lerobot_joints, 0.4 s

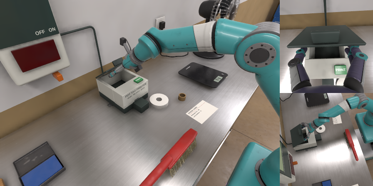R joints -10 36 71 -24 33 102, 680 80 151, 73 0 -69, 0 -100 0, 95, tips 0 -56 123, 10 54 123, -10 53 123. Torso joints 517. Camera 216 439 492, 55 -55 -63, -72 -69 -3
{"j1.pos": -9.9, "j2.pos": 36.0, "j3.pos": 70.5, "j4.pos": -23.8, "j5.pos": 32.7, "j6.pos": 102.0, "grip.pos": 90, "thumb_x.pos": 0.0, "thumb_y.pos": -55.7, "thumb_z.pos": 122.5, "index_x.pos": 9.7, "index_y.pos": 54.2, "index_z.pos": 123.0, "middle_x.pos": -9.7, "middle_y.pos": 53.5, "middle_z.pos": 123.4, "t1.pos": 517.5}

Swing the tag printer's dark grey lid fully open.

{"j1.pos": -9.0, "j2.pos": 49.0, "j3.pos": 42.4, "j4.pos": -22.9, "j5.pos": 43.6, "j6.pos": 93.5, "grip.pos": 89, "thumb_x.pos": 0.0, "thumb_y.pos": -54.7, "thumb_z.pos": 122.6, "index_x.pos": 9.7, "index_y.pos": 54.2, "index_z.pos": 122.9, "middle_x.pos": -9.7, "middle_y.pos": 53.8, "middle_z.pos": 123.3, "t1.pos": 517.4}
